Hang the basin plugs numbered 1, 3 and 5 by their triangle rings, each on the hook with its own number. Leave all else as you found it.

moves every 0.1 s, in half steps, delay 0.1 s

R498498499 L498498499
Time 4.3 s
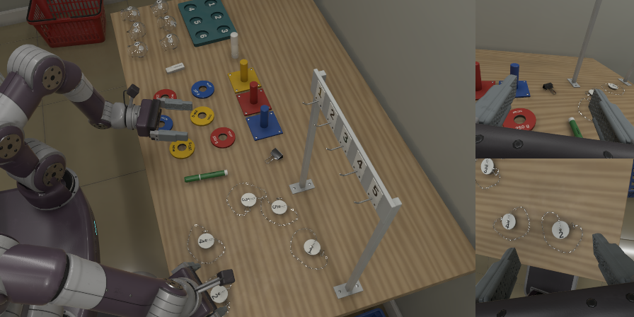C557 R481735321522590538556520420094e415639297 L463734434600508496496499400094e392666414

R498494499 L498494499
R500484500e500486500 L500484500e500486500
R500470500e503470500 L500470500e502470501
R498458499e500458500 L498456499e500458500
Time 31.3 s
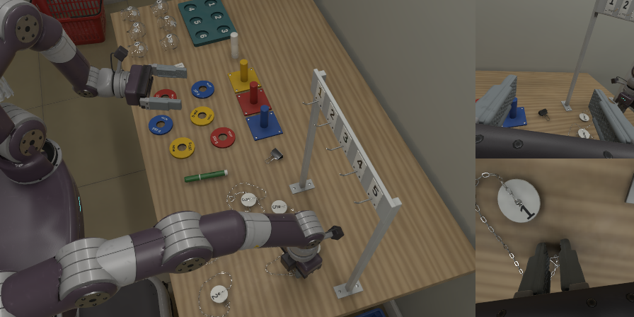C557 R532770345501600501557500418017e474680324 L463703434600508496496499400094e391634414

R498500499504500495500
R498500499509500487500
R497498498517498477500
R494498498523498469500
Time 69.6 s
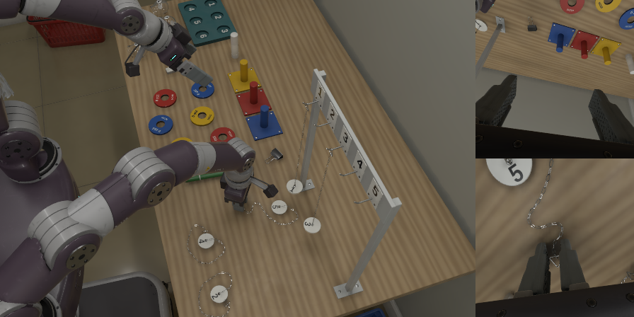C557 R497767389501600500470500405017e455669350 L474686435550583524459498591094e388607393

R522400494508552493500
R528394493513568492500
R532392491517580490500
R533394489522584491500
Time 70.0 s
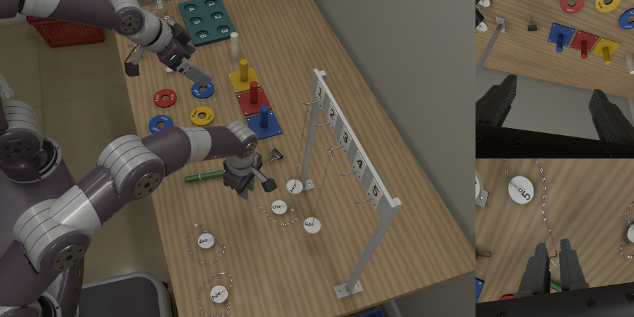C557 R501747389506600506438508422017e453654345 L474685435550583524459498591094e388607393

R534392491526584492500
R532394491529582494500
R530394493531580495500
R532394491533580499500
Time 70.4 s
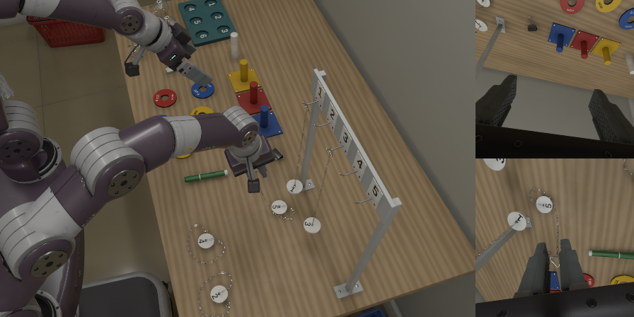C557 R509724387519597517406523476017e449639337 L474685435550583524459498591094e388607393

R530396490536578502500
R525396493539578504500
R516396495542576504500
R509396494545574506500
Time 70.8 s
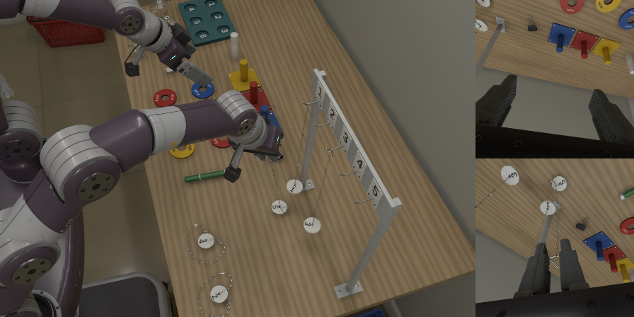C557 R515702386532591527410520539017e444629330 L474685435550583524459498591094e388607393

R502400494546572509500
R500410490546566509500
R502424484542556504500
R503440472533540499500
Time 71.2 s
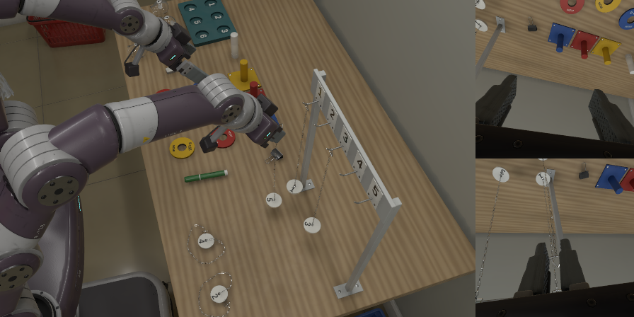C557 R517680384544582537443494582017e436620323 L474685435550583524459498591094e388607393

R506456462521526495500
R508474456510514493500
R507486450503506490500
R508494442494504491500
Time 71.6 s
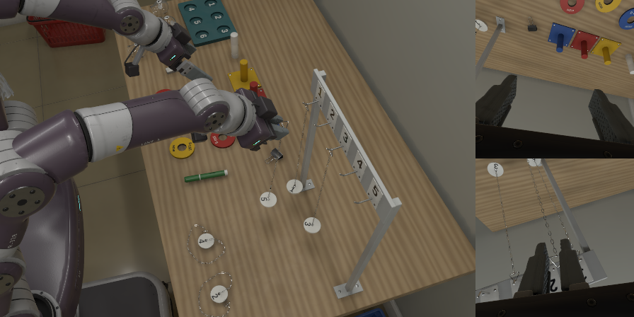C557 R518671377555573540462479590017e429615317 L474685435550583524459498591094e388607393

R510498433490504493500
R513498425489504494500
R516498417489504494500
R520498415489504494500
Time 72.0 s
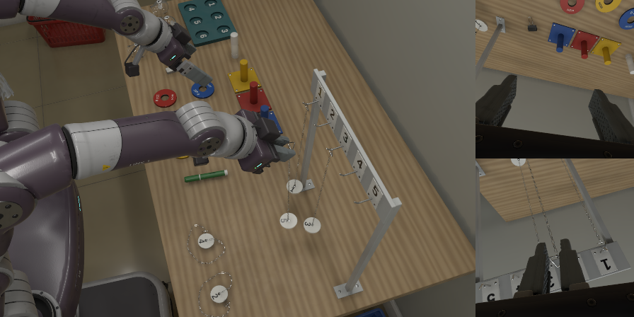C557 R521670363560572535464486592017e426612311 L474685435550583524459498591094e388607393

R523498418489506494500
R528498429491506496500
R531500441491504496500
R532500449494502495500
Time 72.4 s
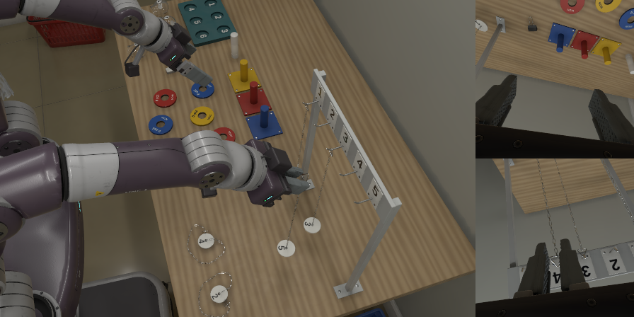C557 R527670346564571528467494594017e426612307 L474685435550583524459498591094e388607393

R532498457495502496500
R531498465495504496500
R527498473
R526496482
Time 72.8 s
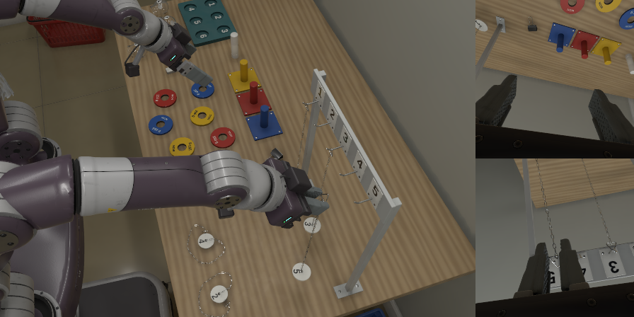C557 R534670337566571523468499595017e430613305 L474685435550583524459498591094e388607393

R524498491498500499500
R524498498
R520498503
R512498504
